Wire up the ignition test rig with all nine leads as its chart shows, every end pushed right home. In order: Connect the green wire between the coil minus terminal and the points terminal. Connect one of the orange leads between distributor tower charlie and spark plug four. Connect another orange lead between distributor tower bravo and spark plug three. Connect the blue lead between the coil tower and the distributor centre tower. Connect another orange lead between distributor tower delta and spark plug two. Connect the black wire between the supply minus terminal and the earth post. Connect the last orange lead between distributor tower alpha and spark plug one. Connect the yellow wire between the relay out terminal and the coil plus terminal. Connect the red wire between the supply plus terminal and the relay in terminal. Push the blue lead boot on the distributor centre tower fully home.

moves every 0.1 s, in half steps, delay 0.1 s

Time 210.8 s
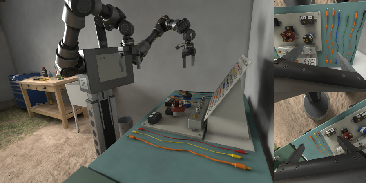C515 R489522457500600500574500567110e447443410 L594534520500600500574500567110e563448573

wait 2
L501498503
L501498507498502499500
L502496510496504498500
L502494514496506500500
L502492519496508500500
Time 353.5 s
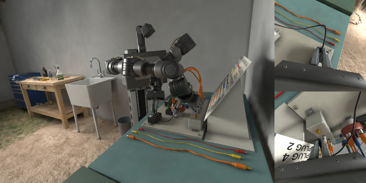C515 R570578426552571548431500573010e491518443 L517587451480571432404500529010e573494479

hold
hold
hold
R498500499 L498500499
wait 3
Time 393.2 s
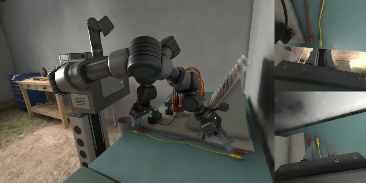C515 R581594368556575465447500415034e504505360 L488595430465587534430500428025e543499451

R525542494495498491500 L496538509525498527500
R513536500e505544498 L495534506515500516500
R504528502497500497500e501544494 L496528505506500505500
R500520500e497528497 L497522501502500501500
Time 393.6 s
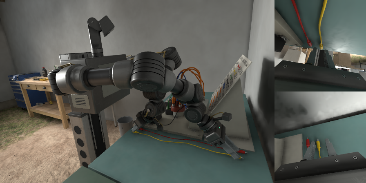C515 R586603367560571463447500415034e506516360 L487603431449572548431500427025e542512448

R501516498500500500484 L500516500
R500510500
R499506502 L502502501500500500500
hold
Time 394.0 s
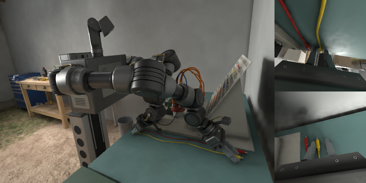C515 R586606367560571463447500415024e506520360 L486606432449571549431500427025e542515447

R500504500500500500482 L500502500500500500475
hold
hold
hold
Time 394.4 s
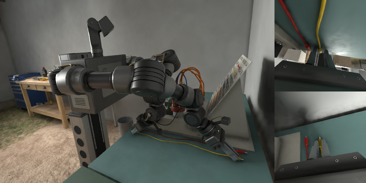C515 R586606367560570462447500415011e506520360 L486606432448570549431500427018e541515447

hold
hold
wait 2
R493462497503502503500 L509470500494502495500
R486420492506504507500 L518436499488504488500
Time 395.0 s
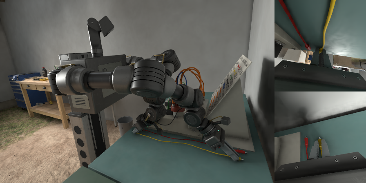C515 R586606367560570463447500415010e506520360 L486606432449570549431500427010e541515447

R479384488507508510500 L527410499481506483500
R469378486509510513500 L531406499479510479500
R459378479512514517500e473408483 L541404497474512475500
R453382474515516520500e467408485 L549406494469514472500
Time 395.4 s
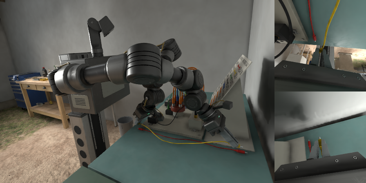C515 R582587365554576464444501417010e502506355 L492590431459581542428499431010e544498453

R447382471517520521500e466412489 L557406495465516471500e485374561
R444384474519522522500e463402503 L561406497465518471500
R437384478521524523500e456384519 L566402495462520472500
R433384483521526523500e454388528 L569402494461522474500
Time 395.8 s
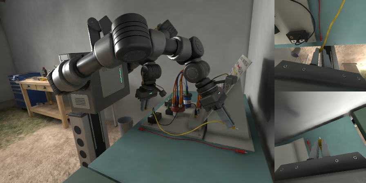C515 R572564359539586467433501425010e495487353 L503571430481595524421499439010e541473465

R433386492523528522500e455402532 L577402495461524475500
R434390501527532523500e460414539 L582400493458526476500
R437400517529536522500e466424550 L587402493459528479500
R442408535531538519500e473434554 L590406495458528481500
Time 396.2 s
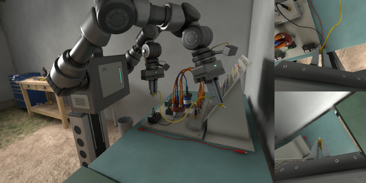C515 R558541357519595476420501440010e486467359 L518551429500600497411499454010e539456486

R450420556532542517500e480448554 L596412497459530484500
R457432575535544516500e484458550 L597418498461532489500
R468450593534544513500e486470535 L597428498465534491500
R479462609535546509500e490484513 L599438499466534493500
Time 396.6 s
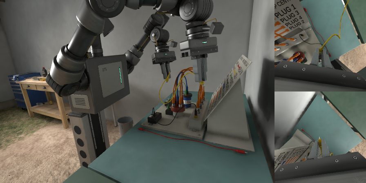C515 R548525367504600495406502465010e481456369 L537532428508595468403499474010e542452511

R490476623534544507500e493496492 L594450501469534495500
R498486631535544505500e498510475 L589460503472534498500
R506492637532544502500 L583470505476532500500
R515494636531542499500 L579478505480530500500
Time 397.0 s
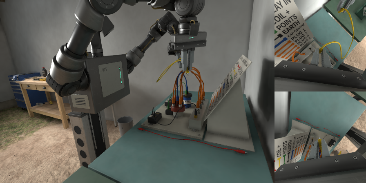C515 R545520391501598518400501496010e479454369 L556521429500585447400499499010e549461529

R522494635530542496500 L575484508484530501500
R527496633529542494500 L570490510486530502500
R533496636526544490500 L568494511488532503500
R537494636525544489500e538536517 L562498513490532502500
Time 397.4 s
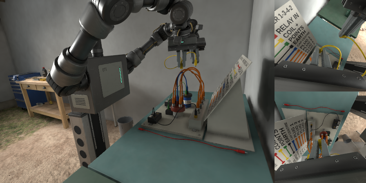C515 R549519418510593535403501526010e485463364 L572517431487578438402499520010e554469534

R541494633525544489500e537530530 L560498514490532502500
R543494627526544487500e538526542 L556498517492532503500
R545494617524546482500 L553500518495532502500
R548494607522548481500 L551500519495534502500
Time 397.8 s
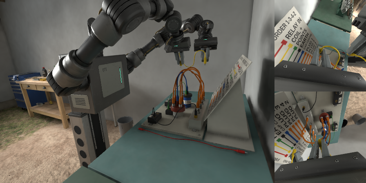C515 R557518445529585544416501555010e493469370 L585517434471573438409500543010e557472528

R543494590519546482500 L542500519497532501500
R538494572516540483500 L534500518497528501500
R528496550513530486500 L520498514499520502500
R518496532509520491500 L512498508500512500500
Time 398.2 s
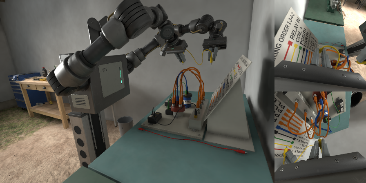C515 R566517463552575541437501578010e499472382 L594517438457571444421500562010e559472516

R509496515504510495500 L505500502500506500500
hold
hold
hold
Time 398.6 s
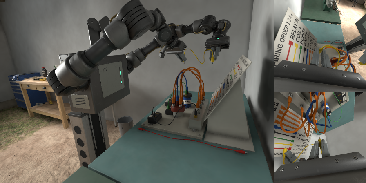C515 R568517468559571539445500583010e500472386 L596517439453571447425500566010e559474512

hold
hold
hold
B500500508
B500500523
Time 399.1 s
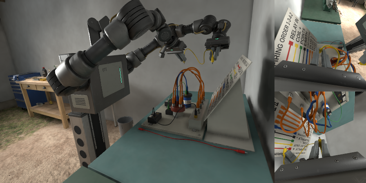C515 R568517468558571539444500583010e500472386 L596517439453571447425500566010e559474512

R498500504 L500500504 B500500540
B500500553
R500500509 L500498509 B500500563
R500500504 L498498504 B500500570
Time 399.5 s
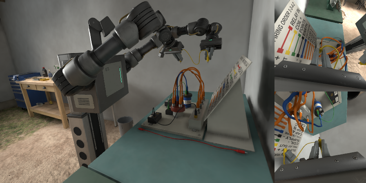C515 R567517485553571546434500575010e508472393 L598517461460571441417500556010e554474525

B500500571
L498500499 B500500568
B500500561
B500500552
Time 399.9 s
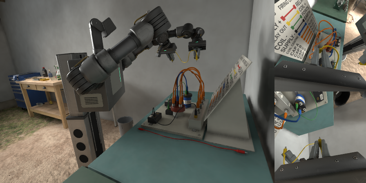C515 R560517513542571556420500560010e521472411 L595517495473570434407500538010e539473549

B500500537
R500498496 L500498496 B500500521
R501498494 L501498492
R501498492 L501500489
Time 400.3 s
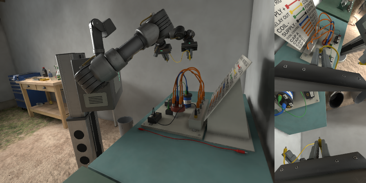C515 R555517525537571560415500552010e527472422 L592517511480570432404500529010e529474561

hold
L500500500
hold
hold
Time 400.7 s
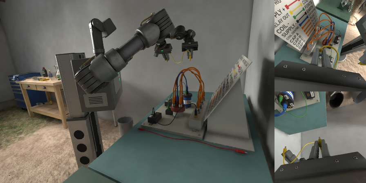C515 R555517524537571560415500553010e527472421 L592517509480571432404500529010e529474560

hold
hold
hold
hold
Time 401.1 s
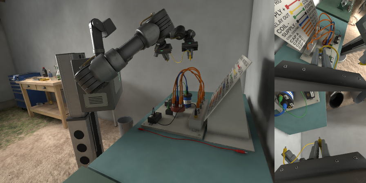C515 R555517524537571560415500553010e527472421 L592517509480571432404500529010e529474560

hold
hold
R500544500 L500532500
R500588500 L500566500
R502618501 L501590503
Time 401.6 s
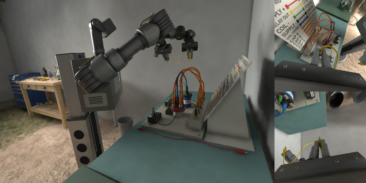C515 R555519524537571560415500553010e528474421 L592519509480571432404500529010e529474561

R502624501e534570498 L503592503
R500628500e530574501 L500590500
R496628498e528580502 L496590498
R499626497e525586503 L496590498
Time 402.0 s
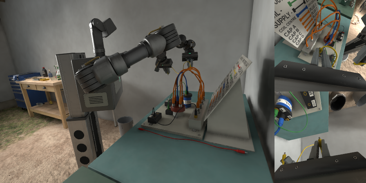C515 R555545524537571560415500553010e535489421 L592537510479570432404500529010e531482566

R502622496e522586501 L496588498
R508610497e516578499 L495580498
R510598493e512570492 L489574495
R513578491e510558493 L484562491
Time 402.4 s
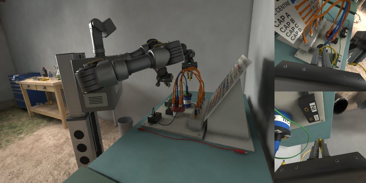C515 R556570524537571560415500553010e539506422 L591555509479570432404500529010e534491568

R516560490e506546487 L483552488
R516546490e504532491 L483542488
R515532491 L486530492
R510520493 L489522495
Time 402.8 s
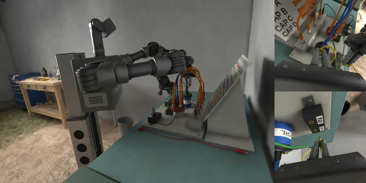C515 R559583522537571560415500553010e541516421 L588567507480571432404500529010e535497571

R506512496 L493512497
hold
R500502500 L498502499
R500500500
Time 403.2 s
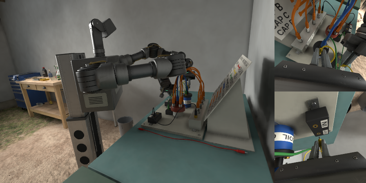C515 R561587521537571560415500553010e541518420 L587570506480570432404500529010e535498572

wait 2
R498510499 L499508497
R499518497503500499500 L499518497
R501522498 L499522497502500501500
R501520498 L501520498
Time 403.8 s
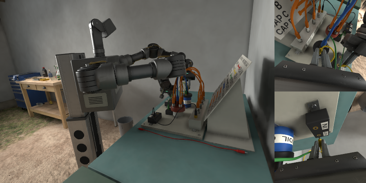C515 R560588521537571560415500553010e541520419 L587572506480571432404500529010e535499571

R500514500 L501516498
R500514500 L501516498
hold
hold
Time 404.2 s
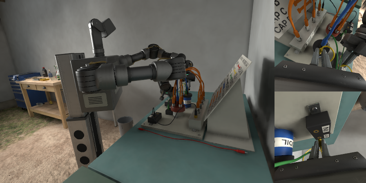C515 R560590521538569561415500553010e541522419 L586574506480571432404500529010e536501571

R500510500
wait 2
R500516500 L501518498
R500522500 L501522498
R501524498 L501526498
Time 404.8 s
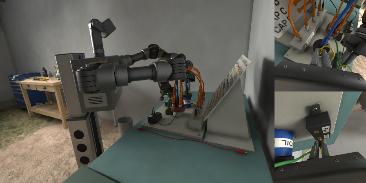C515 R560591521538569561415500553010e541523419 L586574506480571432404500529010e536501571

R501526498 L501524498
hold
hold
hold
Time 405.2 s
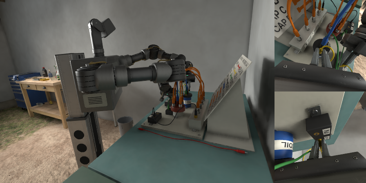C515 R560592521539569562415500553010e541525418 L586575506480570432404501529010e536502571

hold
R499510497 L501512498
R499504497494500504510 L501504498502500501510
R499502497494500504508 L501502498502500501508
R499502497497498503500
hold
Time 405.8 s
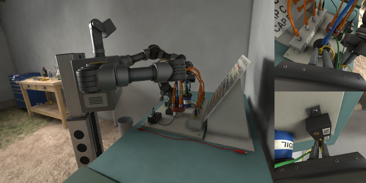C515 R560592521538570560415500553011e541524419 L587576506479570432404500529018e536502571

R497498497500500500500 L497494501
R489484491e502482495 L501482512
R481468483e504470486 L507468523
R467452476e502456481 L510454531
